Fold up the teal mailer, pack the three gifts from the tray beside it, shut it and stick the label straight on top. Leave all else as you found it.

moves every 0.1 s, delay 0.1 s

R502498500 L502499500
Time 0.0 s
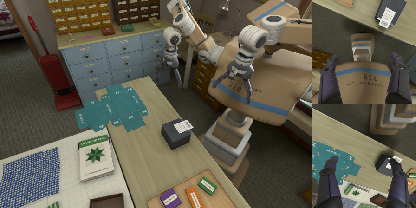C544 R521639437500600500574500433126t500426646i500574647e533564491 L581619387500600500426500567126t500575646i500426647e647555382

R502496500e502495499 L502496500
R502489500e507485500 L502489500e500491501
R502481500e511475500 L502481501e501483501
R502474500e512470499 L503475500e501479502
R501471500e511470498 L502472500e500478502
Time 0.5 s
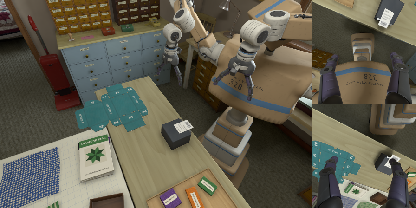C544 R521632437500600500574500433126t500426646i500574647e538555491 L581612387500600500426500567126t500575646i500426647e648549383

R501474500e508473499 L501475500e500479501
R502479500e505476499 L501479500e499481501
R502481500e504477499 L502481500e499481500
R501486501e501480499 L502487500e498481498
Re500489499
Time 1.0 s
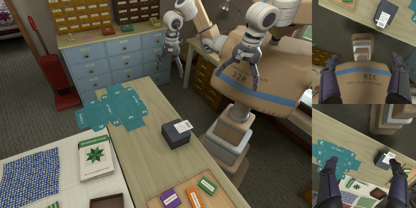C544 R521621437500600500574500433126t500426646i500574647e541542490 L581601387500600500426500567126t500575646i500426647e649538383

R502498500
hold
hold
hold
B500499499
B500494496
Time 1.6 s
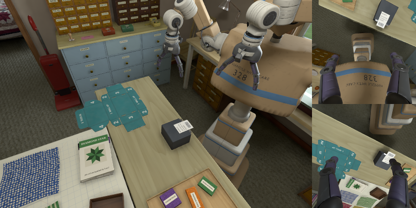C544 R521621437500600500574500433126t500426646i500574647e541541490 L581601387500600500426500567126t500575646i500426647e648537383

B499486491
B499477486
B498469481
B498461476
B497456471
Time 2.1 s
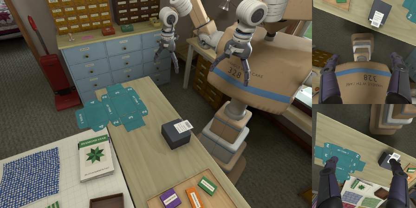C544 R513621450500600500571500429126t500426646i500574647e535541506 L572601397500600500429500571126t500575646i500426647e636537392

B497450468
B496446466
B496441463
B496440462
B495438460
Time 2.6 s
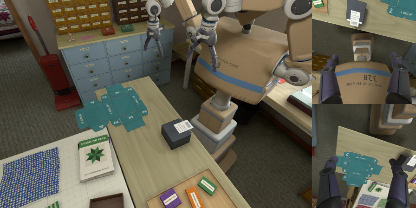C544 R497621487500600500561500421126t500426646i500574647e526541540 L548601427500600500439500579126t500575646i500426647e611537414

B495440461
B496442463
B496445465
B496447467
B497454470
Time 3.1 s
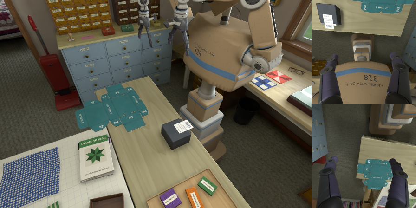C544 R486621529500600500550500413126t500426646i500574647e521541576 L528601462500600500450500587126t500575646i500426647e589537440

B498461475
B498467479
B498475485
B499483489
hold
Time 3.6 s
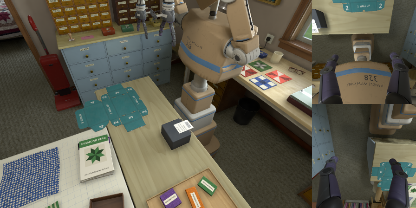C544 R481621553500600500543500410126t500426646i500574647e521541595 L518601484500600500457500590126t500575646i500426647e579537454

hold
hold
hold
hold
L501499502
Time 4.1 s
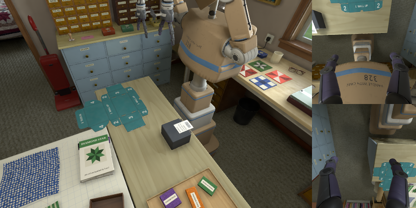C544 R481621554500600500543500409126t500426646i500574647e521541596 L518601484500600500458500591126t500575646i500426647e578537455

Lt500503498i500497498
R502498498 Lt500512493i500488494
Lt500521486i500478487
Lt500524482i500475484
Lt500518486
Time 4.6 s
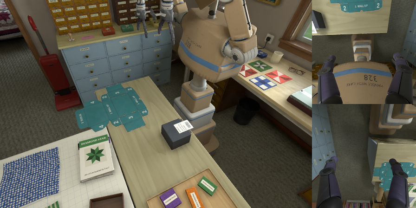C544 R481621554500600500542500409126t500426646i500574647e521541595 L518601485500600500458500591126t500590637i500412639e578537455

Lt500508492i500490492
hold
hold
hold
Rt500497498i500504498
Rt500488493i500512494
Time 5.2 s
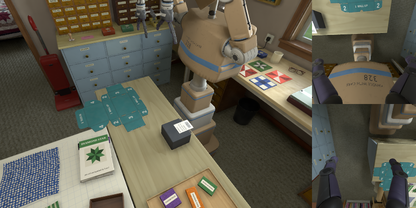C544 R481621554500600500542500409126t500426646i500574647e521541596 L518601485500600500458500591126t500601627i500398629e578537455

Rt500479486i500522487
Rt500476483i500524484
Rt500483486i500519487
Rt500492492
hold
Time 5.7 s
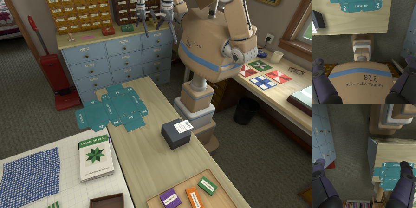C544 R481621554500600500542500409126t500399628i500600631e521541596 L518601485500600500458500591126t500601627i500398629e578537455

Ri500501499
hold
R501498500
R498497501498500501500
R493495502494501502500
R489494505491501503500
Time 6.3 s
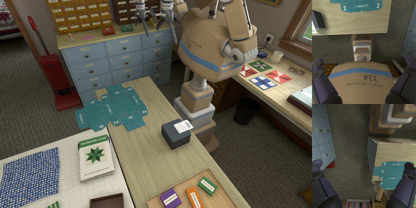C544 R479620555499600496542497409126t500399627i500602629e521542598 L518601485500600500458500591126t500601627i500398629e578537455

R484492508488501504500
R479491510486501505500e504514525
R475491513484501506500e505518529
R472492517482501508500e504526534
R468496521480502509500e503534537
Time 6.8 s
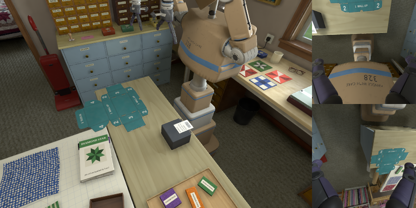C544 R467616561489594469542476412126t500399627i500602629e524552613 L518601485500600500458500591126t500601627i500398629e578537455

R466501523479501510500e501540536
R464507523479501511500e499547534
R463515520479501512500
R463525515480500512500
R462534507482499512500
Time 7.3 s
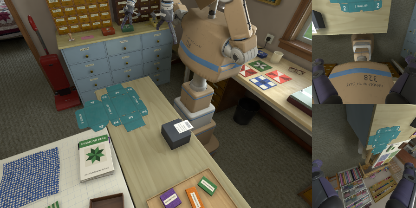C544 R447622572473572436548453426126t500399627i500602629e522577630 L518601485500600500458500591126t500601627i500398629e578537455

R463543494484498512500e478567505
R465549479487496512500
R466553461490493513500e465563482
R470553445493491514500e463556471
R476548429498488515500e461545460
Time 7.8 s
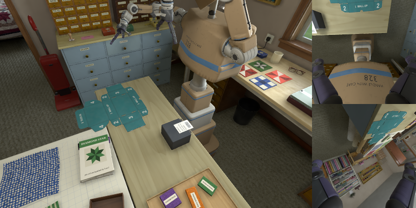C544 R427648557468548419567451444126t500399627i500602629e506610624 L518601485500600500458500591126t500601627i500398629e578537454

R484545418503485516500e460534451
R490536410506482519500e460523443
R495528405509480522500e463513436
R499518406512479525500e467501433
R502509410514478528500e472491431
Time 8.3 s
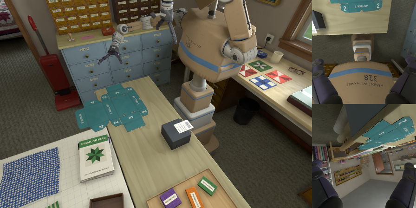C544 R421667511481549415594485470126t500399627i500602629e486621594 L518601485500600500458500591126t500601627i500398629e579537455

R503501420516479531500e479485435
R503497432518479533500e485479438
R501497445520478534500e491475440
R498494458520479534500
R494490468520481533500
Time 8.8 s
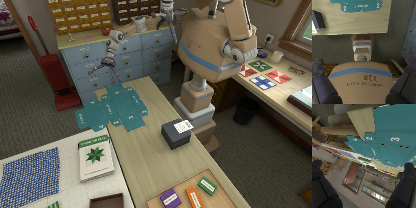C544 R420668477480565427589544514126t500399627i500602629e478610563 L518601485500600500458500591126t500601627i500398629e578537455

R492484474518483531500
R490480479516485528500
R490479483514487525500
R492479486512490521500
R494482490509493516500
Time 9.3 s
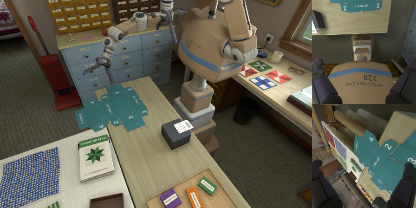C544 R413659467464571439551569551126t500399627i500602629e481599547 L518601485500600500458500591126t500601627i500398629e578537455

R496486494506495511500
R499491497504497507500
hold
R502498500
hold
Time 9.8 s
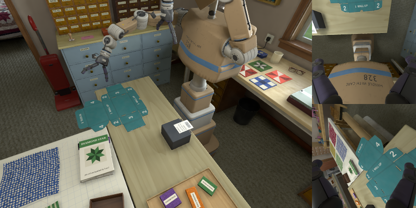C544 R411656465459571442540571558126t500399627i500602629e482597543 L518601485500600500458500591126t500601627i500398629e578537455

hold
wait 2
R504498501
R505497501
hold
hold
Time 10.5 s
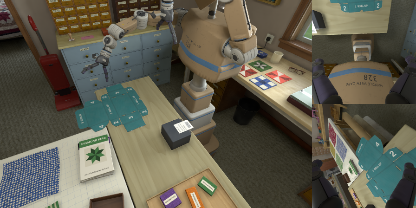C544 R412656465459571442540571558126t500399627i500602629e481596544 L518601485500600500458500591126t500601627i500398629e578537455

hold
R505505504t500512510i500487508 L489511486502495504500t500488510i500513508
R508512509 L475522473505490507500
R507516511t500512510 L470527466506488508500t500488510i500513508
R507517511t500511508i500490506 L469528465506487509500t500489508i500511507e479510465
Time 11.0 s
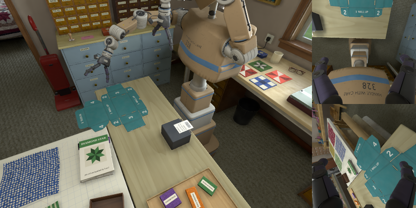C544 R414660468459571442541571558126t500410636i500591636e480598549 L509609476493600505448492585126t500590636i500410636e574538447

R508516511t500511508i500486509 L471527466505487509500t500489507i500512508e479512464
R508516511t500511507 L472527466505487509500t500489507i500511507
R506516510t500510505i500488507 L471527465505488510500t500491505i500511506
R504517508t500509503i500488504 L471528464505487510500t500492503i500511504
R502516505t500507501i500488502 L472528465506487510500t500493502i500510503
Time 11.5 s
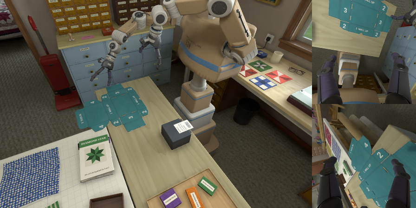C544 R416670473459571442541571558126t500426646i500575646e478603556 L491624459475596512433474570126t500575645i500425645e565545430

R500515502t500505501i500488501 L472528465506487510500t500494501i500513501e483526466
R499513500t500504500i500488500 L472527465505488509500t500495500i500513500e482531465
R498513498t500508500i500488500 L473528464505487509500t500494500i500510500e484533467
R497512497t500510500i500489500 L473527465505487510500t500491500e487534469
R498512498t500509500i500488500 L474528465505487510500t500497501i500505501e488535472
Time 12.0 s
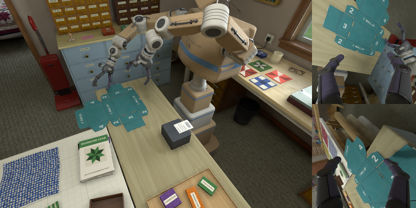C544 R414678473459571442541571558102t500437646i500556647e479609553 L475639441458589514425457549106t500564646i500441647e557560412

R500507499t500508500i500488500 L474528464506487509500t500491502i500519501e490536475
Rt500507500i500488500 L474528465506488509500t500499500i500500499e491539477
Rt500507500i500495500 L474528465505488510500t500498499i500496499e492541480
Rt500508500i500496500 L474529464505487510500t500500498e492540485
Rt500509500i500498500 L475529464506486510500
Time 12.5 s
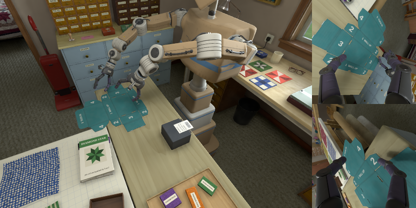C544 R414680473459571442541571558077t500449646i500543647e480610552 L460655422442580512424441526099t500559646i500444647e553579401

Rt500509500 L475530465506487510500
Rt500503500i500489499 L477531467505488509500
Ri500499500 L479531472504490508500
Rt500501500i500498500 L482533481502494505500
Rt500503499i500504500 L487532490
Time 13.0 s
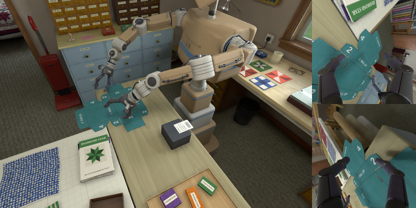C544 R414680473459571442540571558066t500456646i500538647e480610552 L447672406430572507429430507100t500558646i500442646e549599401

Rt500503500i500503500 L493520497500499502500
L499506500
hold
hold
hold
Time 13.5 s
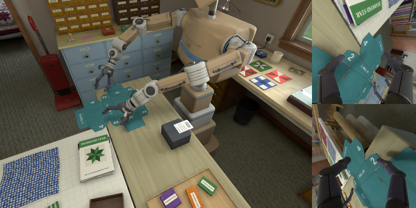C544 R414680473459571442540571558065t500459646i500541647e480610552 L445677405429570506430429506100t500558646i500442646e547605403

hold
hold
R501498501 L503497501
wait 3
Le500508502
Le500513501
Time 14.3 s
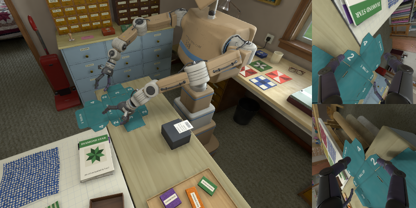C544 R413680473459571442540571558065t500459646i500541647e480610551 L445677406429570506430429506100t500558646i500442646e548605403

Le501515501
Le501515502
L503498501e499516503
Le500516504
Le498515506
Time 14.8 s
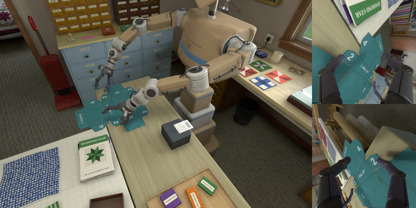C544 R413680473459571442541571558065t500459646i500541647e480610551 L445677405429570506430429506100t500558646i500442646e549612401

Le498514507
Le498514508
Le497512508
Le498511508
Le497511509
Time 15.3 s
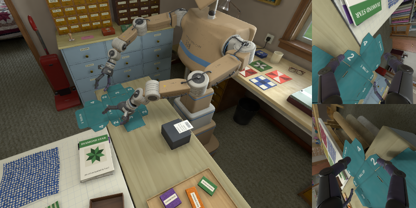C544 R413680473459571442540571558065t500459646i500541647e480610551 L445677405429571506430429506100t500558646i500442646e550619403

Le498511509
L502498502e498510509
Le498509509
hold
L503498501
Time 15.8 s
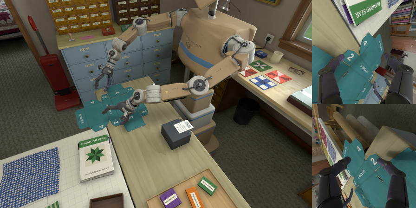C544 R413680473459571442541571558065t500459646i500541647e480610551 L445677405430571506430429506100t500558646i500442646e551625406

hold
hold
hold
hold
Re502507496
Re503512498
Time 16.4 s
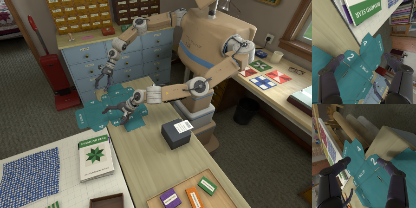C544 R413680473459571442540571558066t500459646i500541647e480611551 L445677405429570506430429506100t500558646i500442646e551625405

Re503515497
Re504514496
Re505513495
Re505512494
Re505511493
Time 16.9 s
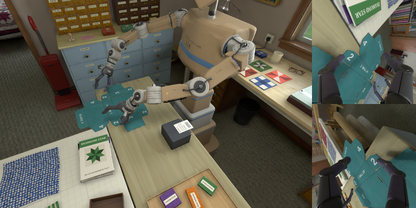C544 R413680473459571442540571558066t500459646i500541647e481618552 L445677405429570506430429506100t500558646i500442646e551625405

Re505511493
Re506511493
hold
R503498501e504505493
hold
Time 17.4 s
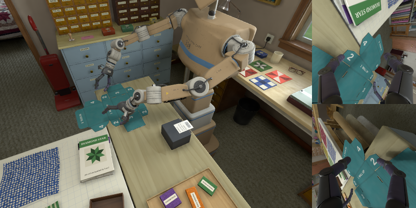C544 R413680473459571442540571558066t500459646i500541647e483623551 L445677405429570506430429506100t500558646i500442646e551625405

hold
hold
R503503501 L503504502
R503509502 L502510503
R504512502 L502514503
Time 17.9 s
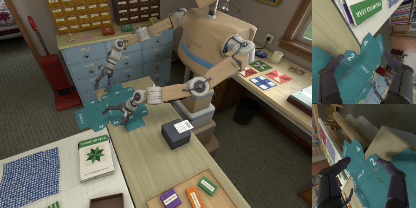C544 R413683473459571442540571558066t500459646i500541647e483624550 L444679406429570506430429506100t500558646i500442646e550626406

R504512502 L503513502
R503506502 L503506502
hold
Li500496500
Ri500503500 L502501501i500495500
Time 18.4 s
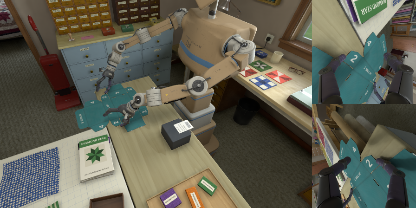C544 R414686473459571442540571558063t500459646i500539646e484626550 L445683406429571506430429506096t500558646i500446647e550626408

Ri500504500 Li500494500
Li500493500
Li500492500
R503500501i500505501 L503501502i500492500
R508498502i500506501 L507500503i500491499
R514496504 L513498505
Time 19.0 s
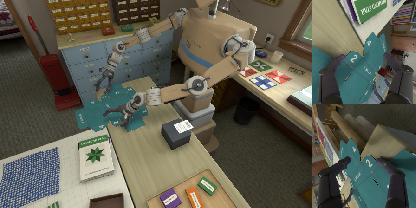C544 R414686473459571442540571558064t500458646i500539647e484626551 L445683406430571506429429506096t500558646i500445647e551627407

R522497508i500506500 L521498508i500489498
R528497510 L527498510
R531498511 L530499510i500490498e523522487
R531499510 L529499509e522519490
R530499510 L528500509i500492499e520516491
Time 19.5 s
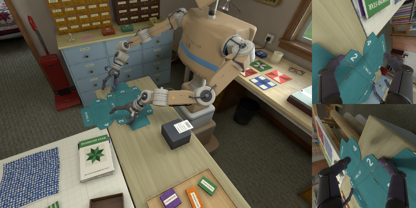C544 R426685477459571443540571558067t500458646i500543647e485634566 L456682410429570506430429506100t500558646i500442647e563638399

R529499510 L528501510e519513492
R528499509 L528501509e518512493
R529499509i500501500 L529501510e518511494
R530499509 L529501510e518510495
R528499508 L526500509i500492498e516509496
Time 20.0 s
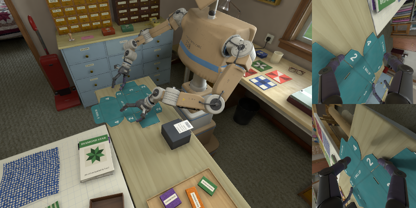C544 R441685482459571442540571558068t500458646i500543647e489638576 L469682415429570506430429506100t500558646i500442647e573645394

R522499507i500500499 L522500507
R517499505 L517501506
R509499503 L510500503
hold
R501499500i500500501
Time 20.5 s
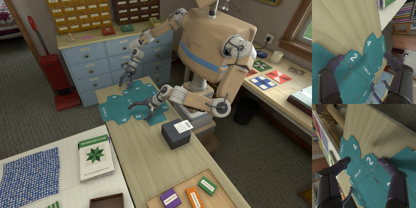C544 R450685485459571442540571558067t500458646i500542646e490640580 L477682418429570506430429506101t500558646i500441647e578647393

hold
Ri500500501 Li500493498
hold
Li500494499 B495500499
B483500498
B468501497
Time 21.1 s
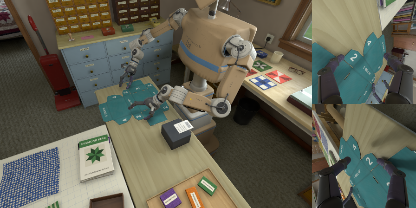C544 R451686486459571443541570558064t500458646i500539647e493640582 L479682418430571506430429506099t500558646i500443647e580647394

R506497502499500500500 B457501497
Li500492499 B456501496
L502500501500500500500 B463501497
L498501499 B478500498
Li500496499
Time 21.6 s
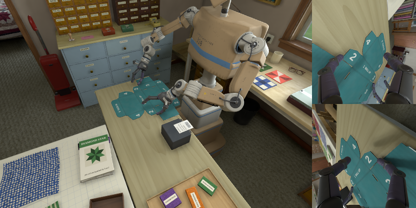C544 R471685495459570442541571557066t500458646i500541647e511640590 L497682428429570507430429507103t500558646i500439646e596647402

hold
Li500497499
Ri500502500 Li500497500
hold
Ri500503500 Li500497500
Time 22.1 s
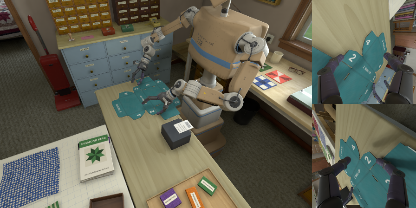C544 R469685495459571443542571557064t500458646i500539647e511640590 L496682428430571507429430507101t500558646i500441646e596646402

Ri500504500
hold
Ri500504500
Ri500505500 Li500497500
R500499500 L501499500500500500500
R496499498i500505500 L502500500
R494500498i500505500 L504500501
R502500500i500505500 L509500501
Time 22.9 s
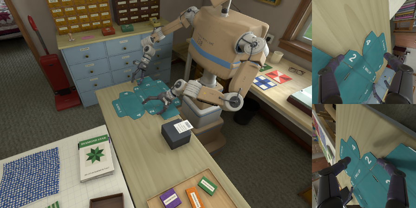C544 R468685495459571443542571557065t500458646i500540646e511639589 L496682428430571507429430507100t500558646i500442647e596646402

R512500502 L513500502
R518499503 L515500503
R517498503 L513497502
R505492502i500505501 L507487497i500494499
R493487501499498500500 L503480497502497500500
